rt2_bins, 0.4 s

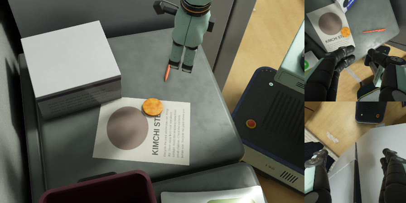R 490 -225 1153, 0 0 -100, 0 100 0, 152, tips 0 -92 177, 15 90 178, -15 90 178. L 400 603 1107, 2 -5 -100, 22 -97 6, 36, tips 0 48 177, 15 -11 179, -15 -11 179. Camera 213 1144 1810, 23 -48 -85, -86 -50 5

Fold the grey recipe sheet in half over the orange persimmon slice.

0 128 128 128 128 128 128 0 128 128 128 128 128 128 128 128 128 153 192 120 119 125 172 195 128 128 128 128 128 128 128 128 128
